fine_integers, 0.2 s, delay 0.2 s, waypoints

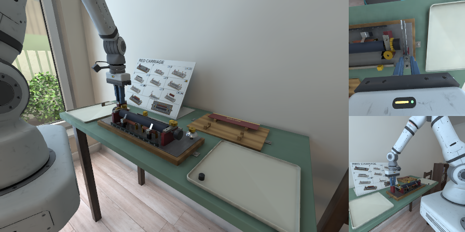R 392 302 98, 1 0 -100, -30 95 -1, 17. Base. Camera 179 -402 307, 55 75 -37, 81 -58 4
39153,30249,9756,-4811,30941,-76,1694,0,0,0

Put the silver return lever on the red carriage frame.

39145,30245,9692,-4809,30942,-74,2794,-38,1,0
